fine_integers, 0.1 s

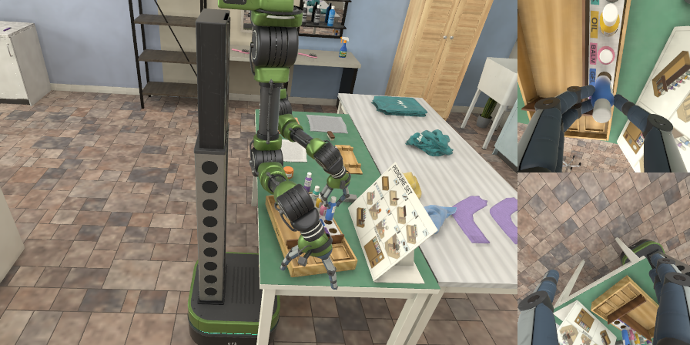R 208 -621 1075, 0 0 -100, -88 47 0, 126, tips 0 -75 146, 12 74 147, -12 74 147. L 375 -168 973, -2 0 -100, 98 20 -2, 23, tips 0 21 145, 12 -20 146, -12 -20 146. Base. Camera 10 -1308 1866, 4 83 -56, 100 -1 7
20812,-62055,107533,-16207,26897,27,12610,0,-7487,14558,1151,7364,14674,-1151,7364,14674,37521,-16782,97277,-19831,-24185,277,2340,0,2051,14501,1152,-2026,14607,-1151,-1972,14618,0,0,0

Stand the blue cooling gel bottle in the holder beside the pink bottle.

20791,-62078,107531,-16207,26899,13,12610,0,-7483,14560,1152,7360,14675,-1151,7360,14675,37529,-16800,95911,-19846,-24202,304,864,0,901,14149,1151,-1118,14337,-1151,-981,14305,13,-2,3
